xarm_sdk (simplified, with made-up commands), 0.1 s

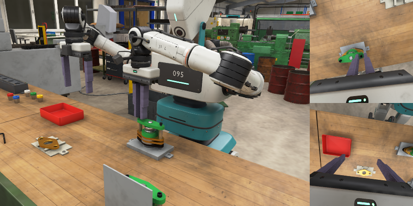R 400 -292 177, 0 0 -100, 1 100 0, 128. L 348 -17 118, 0 0 -100, -9 -100 0, 19. Base. Camera 934 496 418, -75 -58 -32, -62 79 2
right.set_servo_cartesian([400.2, -291.5, 176.8, -180.0, -0.1, 179.5])
right.set_gripper_position(850)
left.set_servo_cartesian([348.3, -16.9, 117.9, 180.0, 0.3, -5.2])
left.set_gripper_position(129)
base.move(0.0, 0.0, 0.0)

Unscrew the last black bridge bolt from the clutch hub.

right.set_servo_cartesian([400.2, -291.3, 176.9, -180.0, -0.1, 179.5])
left.set_servo_cartesian([348.2, -16.9, 117.9, 180.0, -0.2, -13.2])
left.set_gripper_position(3)
